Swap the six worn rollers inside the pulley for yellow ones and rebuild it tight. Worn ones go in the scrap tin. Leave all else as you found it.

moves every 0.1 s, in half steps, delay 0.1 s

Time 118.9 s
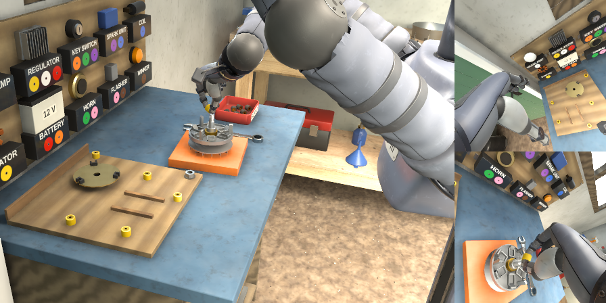C527 R495608514505595530439479576002t515534624i516558625m507544566r491540558l479539553e543540546 L468535450500600500600500492096t515512623i521394624m504394625r487393622l472396602e522533390

R532558536516516496500m500501498r499501499l500501499e484516488
R516570520
R504558506
R502532500m500501499r500501499l500501499
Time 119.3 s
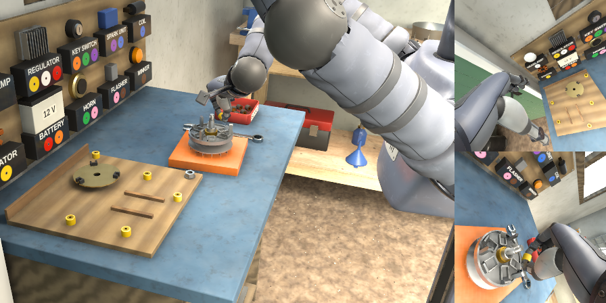C527 R501619521511592538446473580002t515534624i516558625m507544564r490541557l479540552e542540544 L468535450500600500600500492096t515512623i521394624m504394625r487393622l472396602e522533390

R502510498
R502500500500502500500
hold
hold
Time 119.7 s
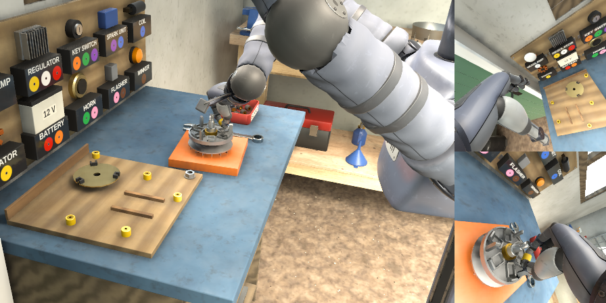C527 R501622521511592538446473580003t515534624i516558625m507545563r490542556l478541551e541543544 L468535450500600500600500492096t515512623i521394624m504394625r487393622l472396602e522533390

R500506500500502500500
R500512498502504500500
R502514498502504500500
R500512500
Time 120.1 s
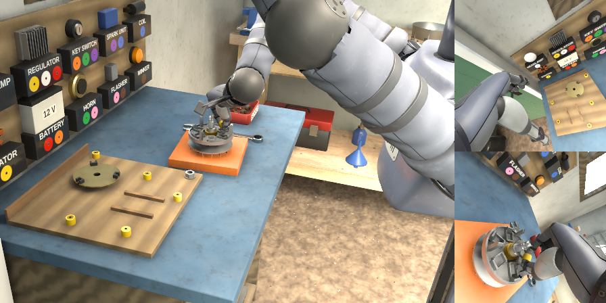C527 R501624521512591539448472581003t515534624i516558625m507545563r490542556l478541551e540544543 L468535450500600500600500492096t515512623i521394624m504394625r487393622l472396602e522533390

R500506500496504498500
R500502498490508494500
R500500502480506488500
R498500506472500482500
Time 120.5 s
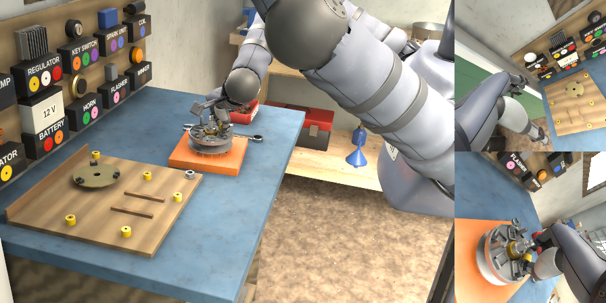C527 R502625521516593534450478584003t515534624i516558625m507545563r490542556l478541551e539545543 L468535450500600500600500492096t515512623i521394624m504394625r487393622l472396602e522533390

R496502508472498482500
R496504506476496486500
R498502504
Rt502512497r500501500
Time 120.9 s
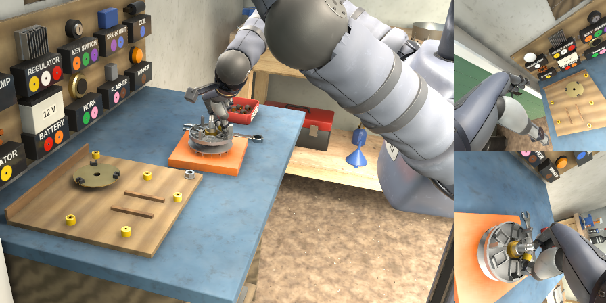C527 R501626522526595516448500585003t515534624i516558625m507545563r490542556l478541551e543547552 L468535450500600500600500492096t515512623i521394624m504394625r487393622l472396602e522533390

R500498498500500500500
hold
R500500500t501509497i501492497
Rt500503499i500497499
